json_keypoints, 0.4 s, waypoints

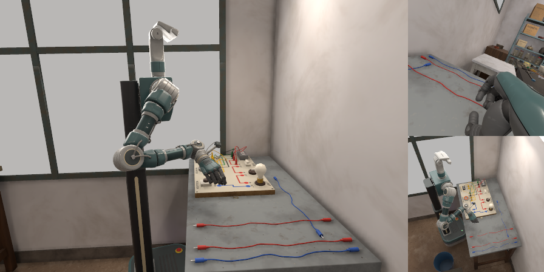R 255 -389 902, 35 -40 -85, -8 -92 39, 10, tips 18 29 107, 18 65 108, 7 43 74, -10 40 66, -22 39 60. Base. Camera -75 -1246 1323, 27 94 -22, 96 -28 -2
{"arm": {"points": [213.2, -341.0, 1003.8, 256.0, -375.0, 896.0, 253.7, -402.1, 907.7], "thumb": [17.7, 29.4, 106.6], "index": [17.9, 64.6, 108.1], "middle": [6.6, 43.4, 74.1], "ring": [-10.2, 39.9, 66.0], "little": [-21.8, 38.6, 59.8]}, "base": [0.0, 0.0, 0.000]}

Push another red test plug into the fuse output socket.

{"arm": {"points": [195.3, -432.8, 984.1, 180.8, -444.8, 864.6, 179.6, -473.8, 871.4], "thumb": [17.6, 29.4, 106.6], "index": [17.5, 65.0, 108.1], "middle": [6.6, 43.4, 74.2], "ring": [-10.3, 39.9, 65.9], "little": [-21.5, 38.6, 59.8]}, "base": [0.1, -0.1, 0.000]}
